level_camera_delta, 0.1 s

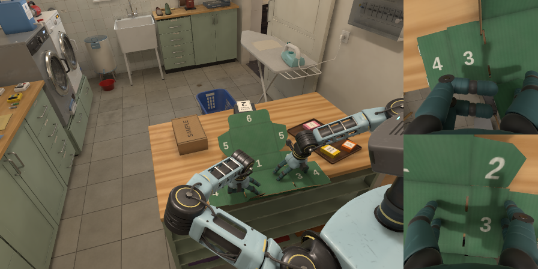R 326 847 777, -7 97 24, 96 0 28, 112, tips 19 -66 131, 19 66 131, -19 66 131, -19 -66 131. L 72 819 665, -6 97 25, 100 6 0, 54, tips 18 92 115, 19 21 85, -19 21 85, -19 87 119. Base. Camera 1756, -5 62 79, 100 8 0

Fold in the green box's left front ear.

R499509500501499500500t499501500i500500500m500468506r500519505 L486474518499484502501t500501500i500500500m500500500r500507494 B500500500
